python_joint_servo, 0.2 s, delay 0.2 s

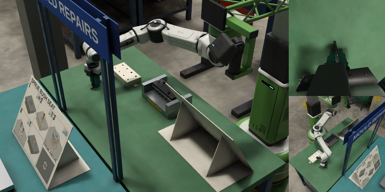R joints 78 87 -105 68 93 -75 -35, 742 -510 872, 0 0 -100, 42 -91 0, 16. Torso joints 402. Base. Camera 1348 1106 2103, -39 -69 -61, -86 50 -3
arm.servo_j([1.353, 1.527, -1.827, 1.182, 1.625, -1.317, -0.607])
arm.gripper.move(0.016)
torso.move(0.402)
base.move(0.000, 0.000, 0.000)

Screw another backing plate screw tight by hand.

arm.servo_j([1.364, 1.550, -1.810, 1.206, 1.634, -1.342, -0.596])
